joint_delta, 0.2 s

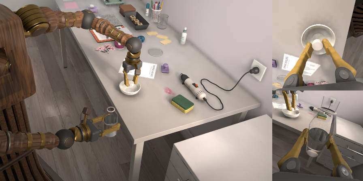R joints 69 -8 69 61 56 -17 21, 449 288 87, 13 98 -18, 99 -13 0, 51. L joints 143 111 33 102 73 87 -16, 295 572 61, 0 0 -100, -28 -96 0, 30. Torso joints 378. Camera 989 -260 865, -49 62 -62, 74 67 8

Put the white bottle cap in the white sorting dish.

R500500500501500501500496 L501498486498499487503494
